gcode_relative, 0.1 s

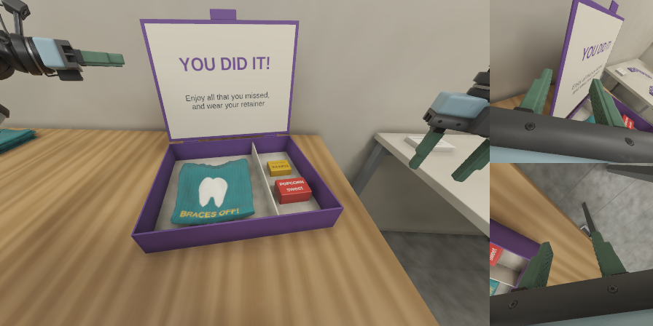R 495 -337 176, -7 4 -100, -51 -86 0, 51. L 703 346 318, 65 -75 -12, -72 -66 19, 49. Base. Head 3 38. Camera 245 4 367, 79 4 -62, 5 -100 0

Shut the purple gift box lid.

T2 G91 G1 X11.6 Y-2.0 Z0.2
